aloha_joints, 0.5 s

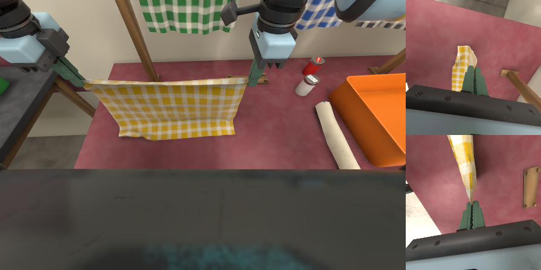R joints 138 33 -96 105 108 -91 -20, 470 -129 1026, -1 0 -100, 100 2 -1, 2. L joints 127 63 -82 111 -82 102 -40, 468 325 1025, 5 0 -100, 100 1 5, 2. Torso joints 392. Base. Head 0 63. Camera 183 0 1275, 45 0 -89, 0 -100 0
[2.217, 1.095, -1.425, 1.937, -1.437, 1.772, -0.699, 0.02, 2.411, 0.581, -1.677, 1.834, 1.884, -1.585, -0.351, 0.02, 0.392, 0.000, 0.000, 0.000, 0.001, 1.101]

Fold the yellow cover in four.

[2.143, 1.012, -1.455, 1.785, -1.510, 1.713, -0.780, 0.00, 2.328, 0.533, -1.705, 1.692, 1.803, -1.552, -0.451, 0.00, 0.392, 0.000, 0.000, 0.000, 0.001, 1.100]
